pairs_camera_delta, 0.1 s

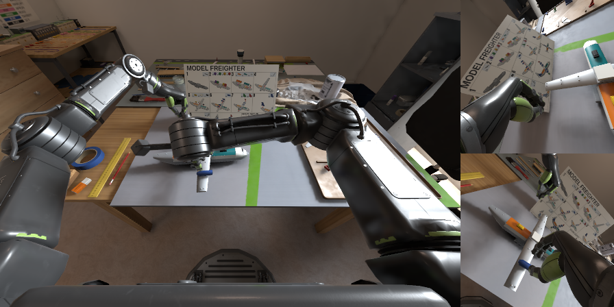R -95 28 484, 0 66 76, -11 -75 65, 24, tips 15 27 124, 24 66 126, 6 66 126, -9 40 66, -22 39 59. L -209 -166 646, 0 64 76, -85 40 -33, 0, tips 15 -42 124, 24 -50 125, 6 -50 125, -10 -42 60, -21 -40 55. Base. Head 0 49. Camera 534, 0 -65 -76

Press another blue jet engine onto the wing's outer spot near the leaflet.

R: position x=+1 y=+0 z=+0 rotation rx=+0.0 ry=-0.1 rz=+0.1 grip=+1 thumb thumb_x=+0 thumb_y=-1 thumb_z=+0 index index_x=+0 index_y=+0 index_z=+0 middle middle_x=+0 middle_y=+0 middle_z=+0 ring ring_x=+0 ring_y=+0 ring_z=+0 little little_x=+1 little_y=+0 little_z=-1 | L: position x=+1 y=+0 z=+0 rotation rx=+0.0 ry=-0.1 rz=+0.1 thumb thumb_x=+1 thumb_y=-3 thumb_z=-1 index index_x=+0 index_y=+2 index_z=+0 middle middle_x=+0 middle_y=+1 middle_z=-1 ring ring_x=+0 ring_y=+0 ring_z=+0 little little_x=+0 little_y=+0 little_z=+0 | base forward=+6 left=-23 turn_left=+1.8
